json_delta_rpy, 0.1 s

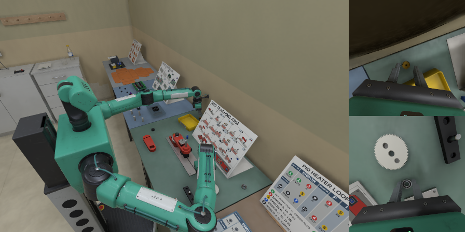R 575 -232 814, 0 0 -100, -97 26 0, 27. L 854 271 848, 17 -9 -98, -51 -86 -1, 37. Base. Camera 183 -775 1713, 32 75 -58, 91 -42 -4

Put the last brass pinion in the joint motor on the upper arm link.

{"right": {"position": {"x": 0.2, "y": 0.8, "z": 3.9}, "grip": 0.01}, "left": {"position": {"x": 0.3, "y": 0.2, "z": -2.6}, "rotation": {"roll": -0.2, "pitch": 0.0, "yaw": 0.3}}}
